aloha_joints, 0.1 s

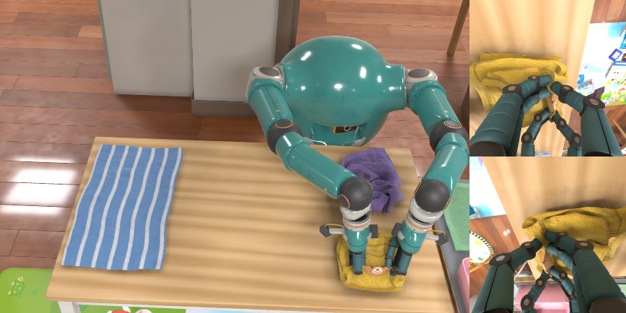R joints 138 29 -71 31 96 -96 -139, 705 -31 841, 6 16 -98, -99 13 -3, 2, tips 0 -16 144, 12 3 145, -12 3 145. L joints 138 33 -75 33 -79 95 24, 711 54 843, 6 -17 -98, 99 -13 9, 0, tips 0 13 143, 12 -2 145, -12 -2 144. Torso joints 221. Base. Camera 1569 -350 1993, -73 2 -68, 0 100 2
[2.416, 0.574, -1.316, 0.572, -1.387, 1.653, 0.423, 0.00, 0.000, 0.013, 0.143, 0.012, -0.002, 0.145, -0.012, -0.002, 0.144, 2.409, 0.509, -1.237, 0.533, 1.675, -1.679, -2.433, 0.01, 0.000, -0.016, 0.144, 0.012, 0.003, 0.145, -0.012, 0.003, 0.145, 0.221, 0.000, 0.000, 0.000]

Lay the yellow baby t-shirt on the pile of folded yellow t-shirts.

[2.415, 0.574, -1.316, 0.572, -1.388, 1.653, 0.423, 0.31, 0.000, 0.030, 0.146, 0.012, -0.031, 0.147, -0.012, -0.031, 0.147, 2.408, 0.510, -1.237, 0.533, 1.675, -1.679, -2.433, 0.31, 0.000, -0.030, 0.146, 0.012, 0.031, 0.146, -0.012, 0.030, 0.146, 0.221, 0.000, 0.000, 0.000]
